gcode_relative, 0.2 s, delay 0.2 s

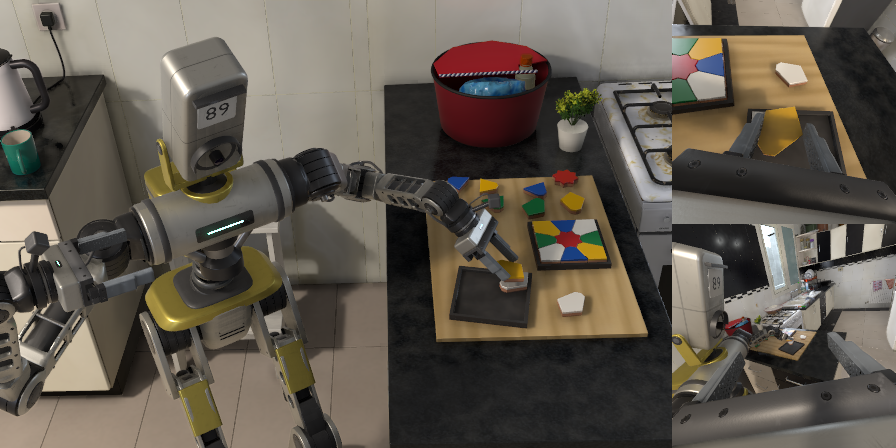R 334 -217 1315, -4 99 -9, 100 5 3, 110. L 282 548 905, 58 44 -68, 60 -80 -1, 53. Base. Camera 1400 -375 2131, -72 34 -61, 47 88 -7

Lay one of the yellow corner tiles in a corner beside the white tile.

T2 G91 G1 X18.5 Y-13.3 Z-6.1 A0.0 B0.1 C-3.3 S40.8
